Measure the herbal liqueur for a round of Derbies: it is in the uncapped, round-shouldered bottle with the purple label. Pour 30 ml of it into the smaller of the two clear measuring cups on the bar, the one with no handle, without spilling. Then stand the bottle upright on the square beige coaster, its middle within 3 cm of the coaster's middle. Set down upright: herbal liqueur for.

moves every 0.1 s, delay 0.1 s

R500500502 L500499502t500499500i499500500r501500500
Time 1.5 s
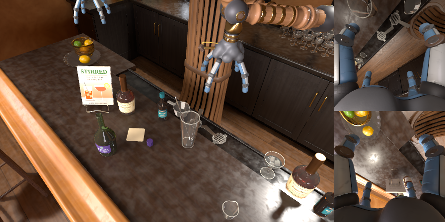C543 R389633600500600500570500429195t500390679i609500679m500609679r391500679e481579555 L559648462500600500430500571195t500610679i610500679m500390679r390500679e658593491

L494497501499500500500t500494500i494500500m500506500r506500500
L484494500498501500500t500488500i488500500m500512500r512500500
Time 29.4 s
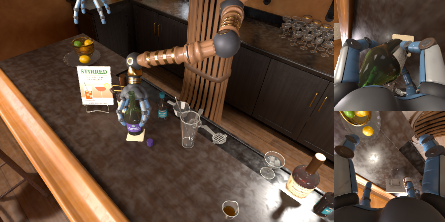C543 R389633600500600500570500429195t500390679i609500679m500609679r391500679e481580555 L459703450497584447436539566089t500553678i554499678m497445678r445500678e557608466

L500511502
L500510503e495509501
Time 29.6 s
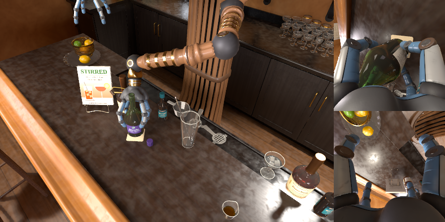C543 R389633600500600500570500429195t500390679i609500679m500609679r391500679e481580555 L458706450497584447436539566089t500553678i554499678m497445678r445500678e557610466

L500507503e496506501
L501504503e497506501
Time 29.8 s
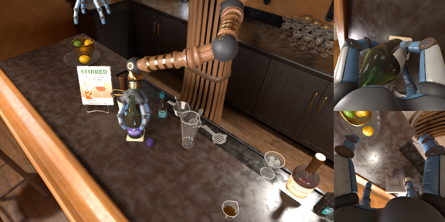C543 R389633600500600500570500429195t500390679i609500679m500609679r391500679e481580555 L458709450497584447436539566089t500553678i554499678m497445678r445500678e556612466

L501502503e497505501
Le496502501
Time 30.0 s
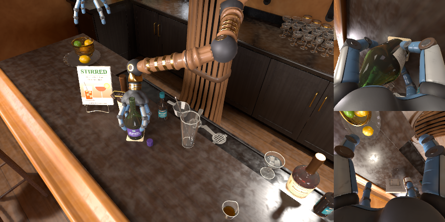C543 R389633600500600500570500429195t500390679i609500679m500609679r391500679e481580555 L458711450497584446436539566089t500553678i554499678m497445678r445500678e556614466

hold
L500499502
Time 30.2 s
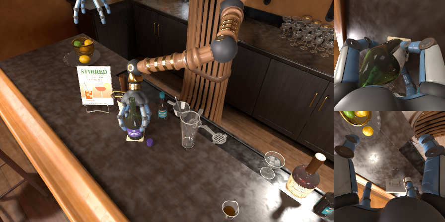C543 R389633600500600500570500429195t500390679i609500679m500609679r391500679e481580555 L458711450497584447436539566089t500553678i554499678m498445678r445500678e556613466

hold
L501502501t500475491i465500487m501537486r537501486
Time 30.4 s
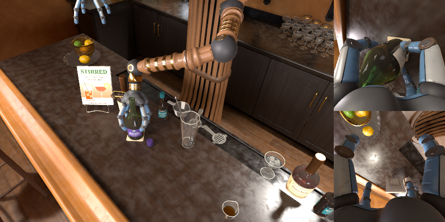C543 R389633600500600500570500429195t500390679i609500679m500609679r391500679e481580555 L458711450497585447436539566089t500553678i554499678m498445678r445500678e556614466

Lt500491498i487500497m500513497r513500497
L501501502t500501500i500500501m499500500r499500500
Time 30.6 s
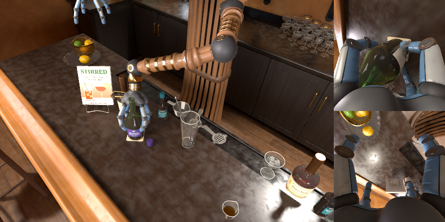C543 R389633600500600500570500429195t500390679i609500679m500609679r391500679e481580555 L458711450497585447436539566089t500553678i555499678m498444678r445499678e556614466

Lt500501500i501500500m500499500
Lt500502500m500499500r498501500
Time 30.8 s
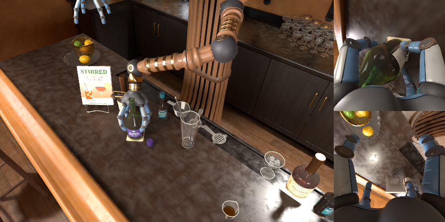C543 R389633600500600500570500429195t500390679i609500679m500609679r391500679e481580555 L458711450496585447436539566092t500554678i556499679m498443679r444499679e556614466

Lt500502500i501500499m500499500r498501500
Lt500506500i504500500m500496500r495501500
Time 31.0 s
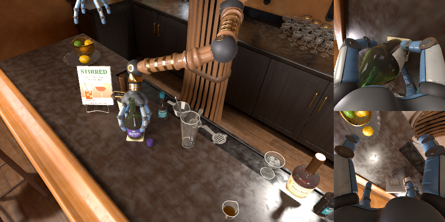C543 R389633600500600500570500429195t500390679i609500679m500609679r391500679e481580555 L458712450497585447436539566094t500555678i558499679m498441679r443499678e556614466

Lt500513500i511501500m501489500r489500500
Lt500517500i516501500m501485500r485500500
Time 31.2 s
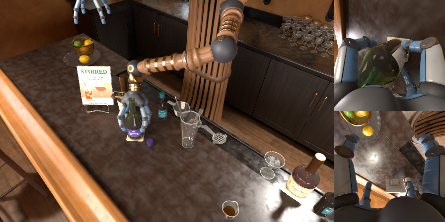C543 R389633600500600500570500429195t500390679i609500679m500609679r391500679e481580555 L459712450497585447436539566097t500557678i559499678m498441679r441500679e556614466

Lt500516500i516501500m501485500r484500500
Li511500500m501490500
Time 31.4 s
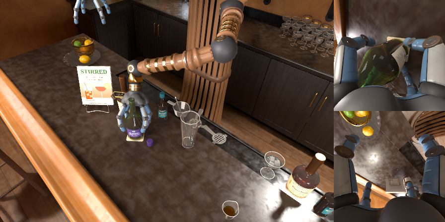C543 R389633600500600500570500429195t500390679i609500679m500609679r391500679e481580555 L459712450497584447436539566116t500568678i567500679m499432679r433500679e556614466

hold
Lt500501501
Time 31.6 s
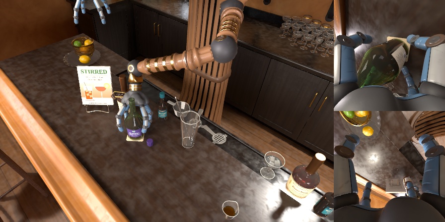C543 R389633600500600500570500429195t500390679i609500679m500609679r391500679e481580555 L459712450497584446436539566133t500576678i576500679m499424679r424500679e556614466

hold
hold
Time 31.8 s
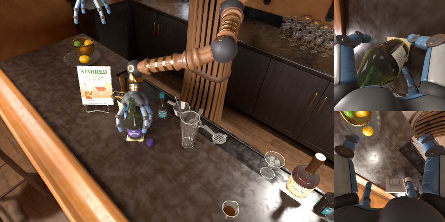C543 R389633600500600500570500429195t500390679i609500679m500609679r391500679e481580555 L459712450497584446436539566135t500578678i577500679m500423679r422500679e556614466

hold
L500490503e498494501
